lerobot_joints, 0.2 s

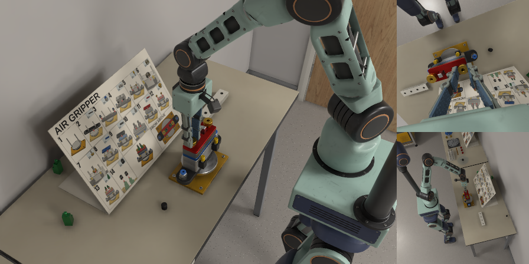R joints -53 25 -45 123 27 42 173, 411 93 188, 0 1 -100, 6 100 1, 25. Torso joints 436. Base. Camera -3 801 1054, 34 -61 -72, -87 -50 1
{"j1.pos": -52.5, "j2.pos": 25.0, "j3.pos": -45.4, "j4.pos": 122.9, "j5.pos": 27.0, "j6.pos": 42.2, "j7.pos": 172.7, "grip.pos": 18, "t1.pos": 435.9, "forward.pos": 0.0, "left.pos": 0.0, "turn_left.pos": 0.0}

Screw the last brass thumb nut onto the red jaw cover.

{"j1.pos": -54.1, "j2.pos": 25.7, "j3.pos": -47.3, "j4.pos": 122.9, "j5.pos": 28.5, "j6.pos": 42.6, "j7.pos": 171.0, "grip.pos": 29, "t1.pos": 435.5, "forward.pos": 0.0, "left.pos": 0.0, "turn_left.pos": 0.0}
